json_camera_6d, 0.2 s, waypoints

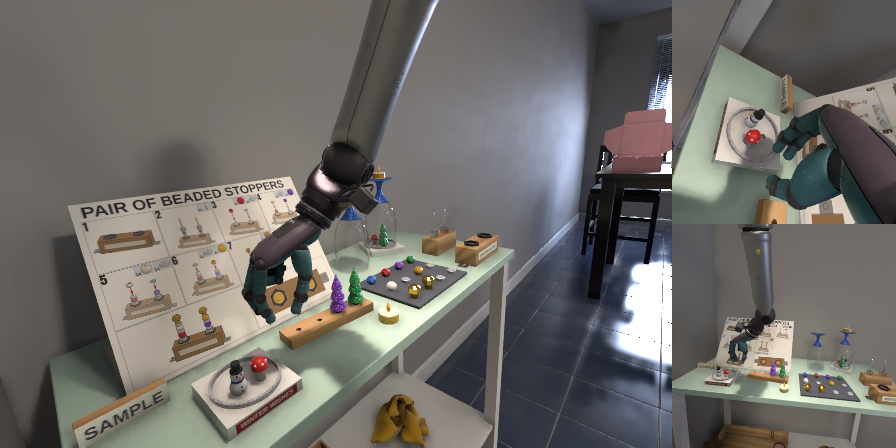R -79 125 465, 0 97 25, -91 10 -41, 25, tips 15 27 125, 24 67 126, 6 67 125, -10 40 66, -21 39 60. Camera 321, -7 -97 -23
{"arm": {"position": [-0.079, 0.125, 0.465], "rotation": [0.420, 0.224, -0.880, -0.908, 0.102, -0.407], "gripper": 0.025, "thumb": [0.015, 0.027, 0.125], "index": [0.024, 0.067, 0.126], "middle": [0.006, 0.067, 0.125], "ring": [-0.010, 0.040, 0.066], "little": [-0.021, 0.039, 0.060]}}

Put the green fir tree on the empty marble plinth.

{"arm": {"position": [-0.028, 0.094, 0.530], "rotation": [0.091, 0.248, -0.965, -0.996, 0.038, -0.084], "gripper": 0.025, "thumb": [0.015, 0.027, 0.125], "index": [0.023, 0.067, 0.126], "middle": [0.007, 0.068, 0.126], "ring": [-0.010, 0.039, 0.065], "little": [-0.021, 0.039, 0.060]}}
